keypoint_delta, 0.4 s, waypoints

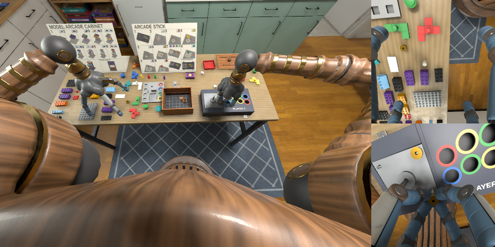R 225 621 427, -3 100 3, 47 4 -88, 17, tips 0 -18 177, 18 0 177, 0 18 177, -18 0 177. L -410 551 385, 0 100 0, 69 0 -72, 195, tips 0 110 179, 110 0 179, 0 -110 179, -110 0 179. Base. Camera 1521, 0 91 41, 100 0 0

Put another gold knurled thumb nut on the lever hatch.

R498510499506500487493499513t500503499i494500497m500495498r507500497 L500500500500500499500500499 B500500500
